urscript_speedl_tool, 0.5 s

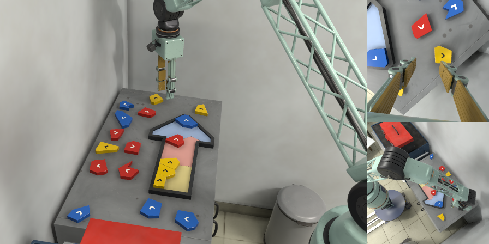R -11 807 1289, 2 100 -2, -48 3 88, 63. Base. Camera 886, 5 60 80, 100 -8 0

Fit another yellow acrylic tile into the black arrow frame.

speedl(in_tool([0.004, 0.074, 0.031, 0.00, 0.00, -0.29]), a=5)
rq_move(163)
set_base([0.000, 0.000, 0.000])
